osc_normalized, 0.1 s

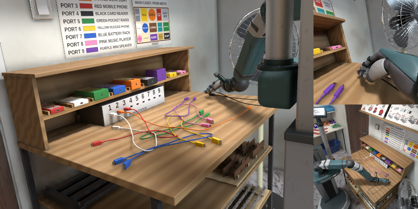R 526 647 818, 3 85 -53, 96 13 26, 2, tips 16 37 123, 24 54 125, 6 55 125. Base. Camera -689 7 1117, 75 61 -25, 61 -79 -8

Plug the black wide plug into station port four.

[0.001, 0.000, 0.006, 0.000, 0.000, 0.000, 1.00, 0.000, 0.000, 0.000, 0.000, 0.000, 0.000, 0.000, 0.000, 0.000, 0.000, 0.000, 0.000]
